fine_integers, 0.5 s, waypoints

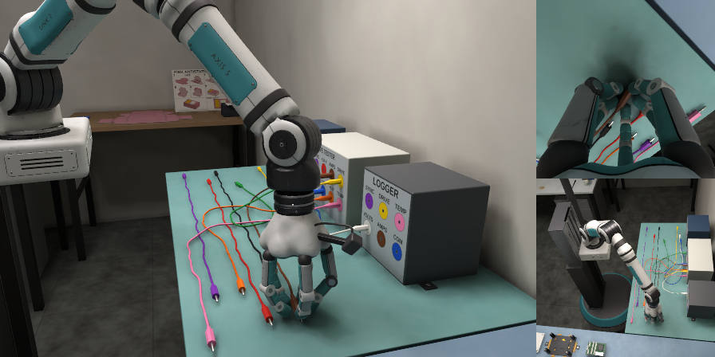R 456 -482 17, -1 -10 -99, -90 43 -4, 24, tips 0 -20 146, 19 -6 146, 11 16 147, -12 17 147, -20 -6 147. Base. Camera 217 -1003 393, 33 90 -29, 94 -35 -1
45586,-48163,1732,16479,-26023,1266,2441,0,-2000,14631,1931,-619,14596,1145,1575,14680,-1244,1710,14696,-1965,-627,14736,0,0,0

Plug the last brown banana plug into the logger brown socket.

45596,-48319,2056,16403,-26054,1258,1609,0,-1744,14536,1629,-554,14537,795,1168,14497,-967,1333,14509,-1366,-454,14553,18,6,2
